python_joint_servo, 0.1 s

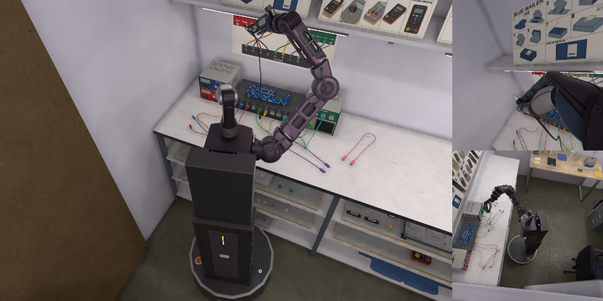R joints 146 39 -86 81 118 -68 85, 427 -32 1491, 7 84 -54, 100 -9 0, 6, tips 13 27 106, 14 47 107, 3 45 107, -10 38 102, -23 40 92. Torso joints 666. Base. Camera -763 -166 2125, 64 14 -76, 18 -98 -3
arm.servo_j([2.548, 0.676, -1.499, 1.421, 2.061, -1.193, 1.477])
arm.gripper.move(0.006)
arm.move_thumb(0.013, 0.027, 0.106)
arm.move_index(0.014, 0.047, 0.107)
arm.move_middle(0.003, 0.045, 0.107)
arm.move_ring(-0.010, 0.038, 0.102)
arm.move_little(-0.023, 0.040, 0.092)
torso.move(0.666)
base.move(0.000, 0.000, 0.000)

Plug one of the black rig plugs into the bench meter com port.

arm.servo_j([2.548, 0.674, -1.499, 1.420, 2.061, -1.193, 1.478])
arm.gripper.move(0.000)
arm.move_thumb(0.015, 0.053, 0.097)
arm.move_index(0.016, 0.031, 0.101)
arm.move_middle(0.004, 0.036, 0.103)
